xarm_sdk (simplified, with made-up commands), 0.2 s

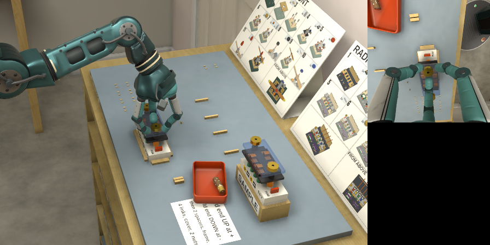R 505 -170 942, -1 1 -100, -47 88 1, 31, tips 0 -24 152, 21 12 152, -20 12 153. Base. Camera -174 -954 1737, 56 57 -61, 72 -69 2
arm.set_servo_cartesian([505.3, -169.8, 941.6, 179.3, -0.2, -152.2])
arm.set_gripper_position(177)
arm.move_thumb(0.0, -23.8, 152.4)
arm.move_index(20.6, 11.9, 152.2)
arm.move_middle(-20.5, 11.8, 152.6)
base.move(0.0, 0.0, 0.0)

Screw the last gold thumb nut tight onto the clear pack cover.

arm.set_servo_cartesian([504.5, -170.5, 941.3, 179.8, -0.1, -126.9])
arm.set_gripper_position(183)
arm.move_thumb(0.0, -23.4, 152.4)
arm.move_index(20.8, 11.9, 152.2)
arm.move_middle(-20.4, 11.9, 152.3)
